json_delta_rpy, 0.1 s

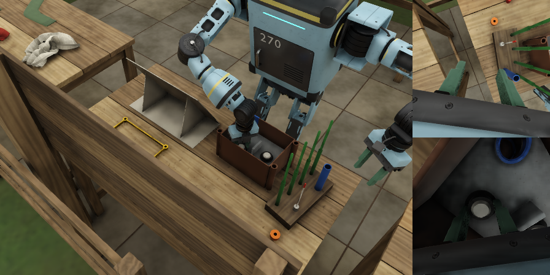R 360 31 84, -1 -1 -100, -84 55 0, 41. L 428 485 386, 25 -16 -96, -53 -85 0, 53. Base. Camera 1146 498 1195, -50 -42 -76, -64 77 0

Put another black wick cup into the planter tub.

{"right": {"grip": 0.48}}
